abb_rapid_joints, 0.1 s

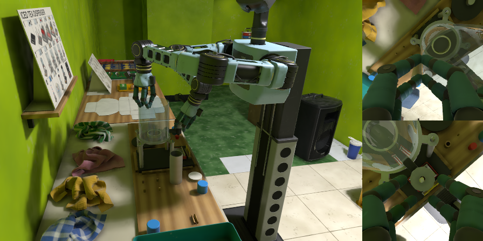R joints 88 7 -103 109 -109 96 56, 371 -1 969, 28 -25 -93, -67 -74 0, 45, tips 19 -31 131, 19 30 131, -19 16 128, -19 -17 128. L joints 97 12 -89 67 -85 95 -76, 541 33 1098, 0 1 -100, -66 -75 -1, 0, tips 18 4 131, 19 -8 132, -19 -6 130, -19 4 130. Torso joints 768. Base. Camera 640 1082 1484, -21 -89 -40, -97 23 2
T_ROB_R: MoveAbsJ [88.5,6.8,-103.4,108.9,-108.8,96.0,55.7], vmax, fine, tool0;
T_ROB_R: g_MoveTo 44.6;
T_ROB_R: Set_thumb [18.6,-30.6,130.9];
T_ROB_R: Set_index [18.6,30.2,130.8];
T_ROB_R: Set_middle [-18.6,16.5,128.3];
T_ROB_R: Set_ring [-18.6,-17.0,128.4];
T_ROB_L: MoveAbsJ [97.3,11.7,-89.1,66.8,-84.8,95.1,-75.8], vmax, fine, tool0;
T_ROB_L: g_MoveTo 0.0;
T_ROB_L: Set_thumb [18.2,3.8,130.5];
T_ROB_L: Set_index [18.6,-7.7,131.8];
T_ROB_L: Set_middle [-18.6,-5.9,130.5];
T_ROB_L: Set_ring [-18.6,4.0,130.3];
Set_torso [767.8];
Set_base [0.0,0.0,0.0];

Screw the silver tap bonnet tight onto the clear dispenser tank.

T_ROB_R: MoveAbsJ [93.0,16.6,-108.2,123.1,-117.4,83.9,28.6], vmax, fine, tool0;
T_ROB_R: g_MoveTo 45.2;
T_ROB_R: Set_index [18.6,31.1,130.8];
T_ROB_R: Set_middle [-18.6,29.3,130.7];
T_ROB_R: Set_ring [-18.6,-29.3,130.6];
T_ROB_L: MoveAbsJ [97.1,11.5,-89.2,66.5,-84.9,95.1,-75.8], vmax, fine, tool0;
T_ROB_L: Set_thumb [18.2,-2.1,128.3];
T_ROB_L: Set_index [18.6,3.5,126.5];
T_ROB_L: Set_middle [-18.6,1.6,127.2];
T_ROB_L: Set_ring [-18.6,-2.3,127.4];
Set_base [0.0,-0.2,0.0];
